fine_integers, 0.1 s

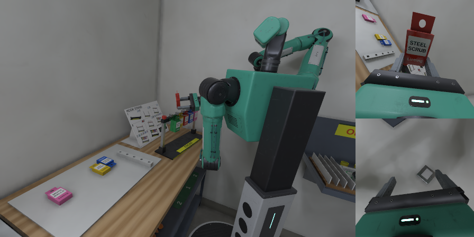R 361 -287 552, 25 -78 -58, 25 63 -74, 110. L 366 319 370, 20 96 -19, 81 -5 59, 55. Base. Camera -608 605 608, 91 -27 -31, -25 -96 9
36133,-28700,55156,1723,25143,-12125,11000,36613,31878,36961,-11366,-17941,-16398,5492,0,0,0

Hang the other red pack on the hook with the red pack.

36151,-28684,55117,1718,25125,-12140,11000,38080,26658,35439,-12689,-16240,-16904,5284,-2,1,-3
